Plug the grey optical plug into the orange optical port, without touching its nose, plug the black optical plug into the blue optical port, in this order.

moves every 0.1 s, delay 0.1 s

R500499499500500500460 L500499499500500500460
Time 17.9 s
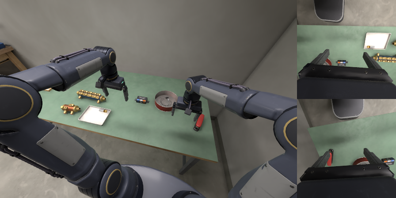C547 R548631335500600500405500530110e568541266 L456610353500600500405500530110e433539279

R500499500501499500460 L506503503501499500460
R500499501503497500460 L514509509503498500460
R500499503505494499500 L525516517506496500500
R499499505506492499460 L534521524509494499500
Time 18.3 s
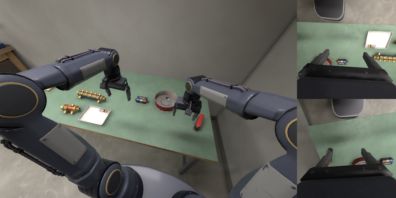C547 R548631336500600503404500528087e569541266 L460612356500600503404499528106e433539281

R499499506507491498460 L540526529510493499460
R499499506508491498460 L541526530510493499460
R499498506508491499468 L541526530510493499464
R499498506508491499500 L541526531511492498500
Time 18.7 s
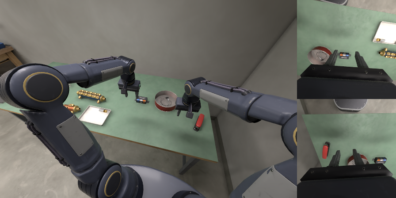C547 R547631339502599513401500514033e569540264 L476624369500599516402497518048e439541292

R499498506508491498500 L540526530511492498500
R498498505508491498500 L541526530511493499500
R498498506508490498500 L541526531511493499500
R498498506507490498500 L541526532511493499500
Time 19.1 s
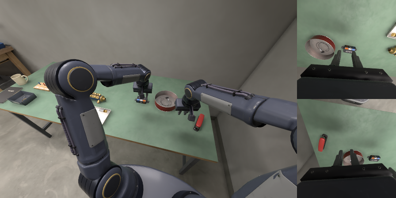C547 R547630342502597525400501501023e570540261 L493635382499595530400497507034e450545305

R498498506507491498500 L540526531511492499500
R498498506507491498500 L540525530510493499500
R497497506508490498500 L541525531511493498500
R497497506508490498500 L540525531511493498500
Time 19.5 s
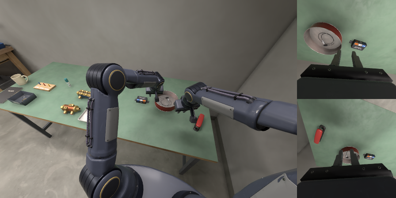C547 R546630345500594535401505487023e571539260 L510647395496590543400498496034e468552316

R498497505507491498500 L538525529509494499500
R498497506507491498500 L537524527506496500500
R497497506507490498500 L536523526504497500500
R496497506507490497500 L533521525
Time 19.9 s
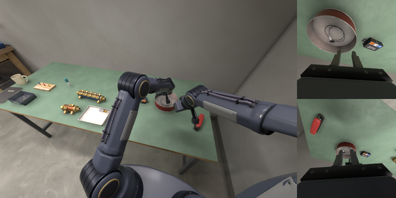C547 R545629348497590544404510474023e571539258 L526658407493585551401499488034e486565323

R496497505508491497500 L533521524
R496497505508491497500 L533521524
R497497505506492498500 L529518520
R497498503505493499500 L521514516
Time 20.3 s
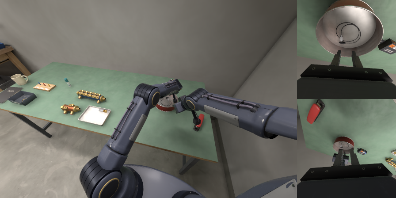C547 R543628351494585553409517463023e572539257 L540667418492585552401499487034e497584330

R498498501503496499500 L512508510
hold
R499499500
hold
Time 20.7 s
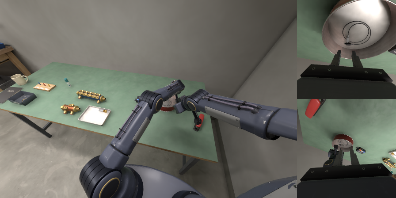C547 R543627351493583555411520459023e573539256 L545670421492585552401499487034e502596332

hold
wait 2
R499499498 L499498498
hold
hold
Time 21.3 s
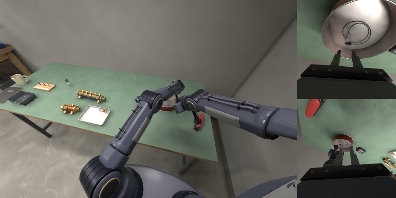C547 R543627351493583555411520459023e573539256 L545670421493585552401500487034e502595332

hold
R504497501506494498500 L499502498501500500490
R509494503512487496500 L499504498
R515491505519480493500 L499506497501499500500
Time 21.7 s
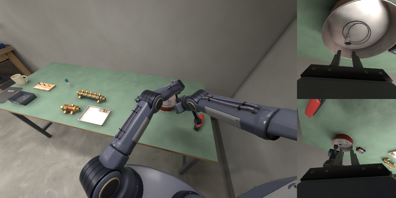C547 R543627351492583556411520458023e573539255 L545670421493585553401500487034e502595332

R517489506524475490500 L499507497502498500500
R517488505527473489500 L499509497
R515487504528472489500 L499509497502499500500
R512487503528472489500e520508501 L499509498502499500500
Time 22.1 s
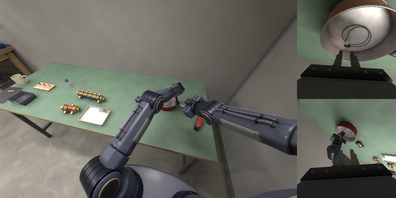C547 R550623354478561576435549442023e580539250 L545674420492584554401500485024e503595332

R509488500527472489500 L499508498502498500500
R505489497527471490500 L499507498
R504489496527471492500 L499506499
R501490494528471493500 L499506499
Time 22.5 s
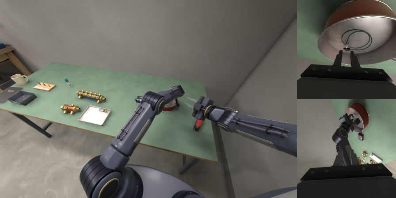C547 R554618355452535581469579447023e588543252 L544677420491582556401500483024e504597331

R499491493528471494500 L499506499
R498491492528471495500 L499505499
R498492491526472497500 L499505499
R498494491522476498500 L499504499
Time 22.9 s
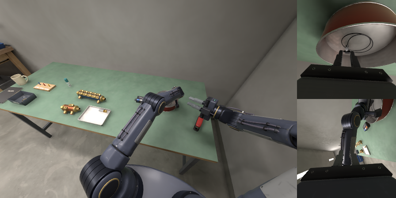C547 R555614352423511563494597476023e596550262 L544680419491582556401500483024e505598331

R498496492516482499500 L498503499
R497497495509490499500
R498498498
hold
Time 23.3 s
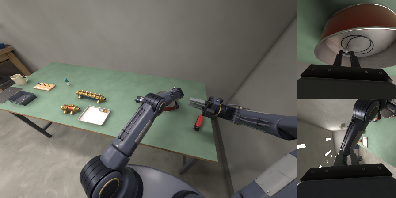C547 R555613349409500542500600499023e600557270 L544682419490582556401500483024e505599331

hold
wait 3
R498499500
hold
hold
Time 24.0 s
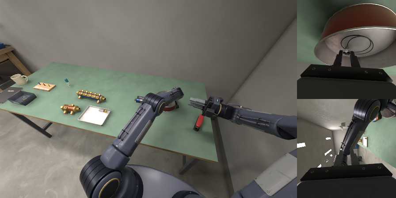C547 R555613350409500541500600500023e600557270 L544682419490582556401500483024e505599331

hold
L499502500500500500496
L499505500
L499507500
L499505501501501500500
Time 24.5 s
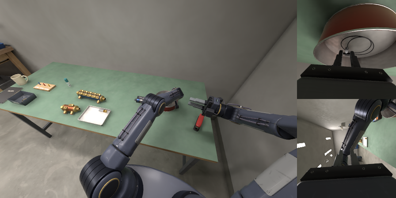C547 R555613350409500541500600500023e600557270 L544683420490582556401500483024e505600331

hold
hold
L499499499
L499499499500500500480
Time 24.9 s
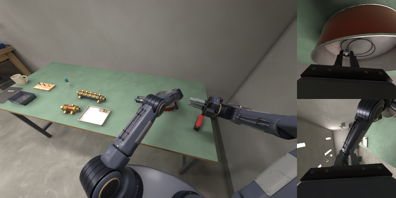C547 R555613350409500541500600500023e600557270 L544684420491582557401500484020e505602332

hold
hold
hold
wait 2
L497488499
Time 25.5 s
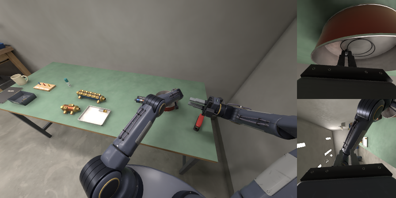C547 R555613350409500541500600500023e600557270 L544684420491582557401500484009e505602332

L495475498
L493460497
L492451497
L492446497e485468497
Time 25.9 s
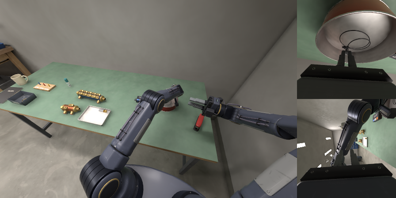C547 R555613350409500541500600500023e600557270 L542672419491582557401500484009e503594330

L491446497
L490446497
L491446496
L491445497
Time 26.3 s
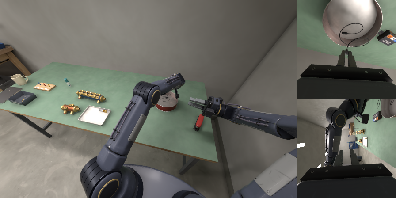C547 R555613350409500541500600500023e600558270 L539650418491582557401500484009e497579328

L491446497
L490447496
R498499499 L487451494500499500500
R497499500 L482460488500498500500
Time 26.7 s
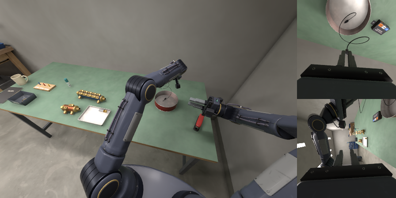C547 R555613350409500541500600500023e600558270 L536630417491582557401500484009e492569324

R495499501 L476470482499497500500
R488499504 L470480475499496500500
R480499508 L465489471499495500500
R470499512 L462493469498495500500
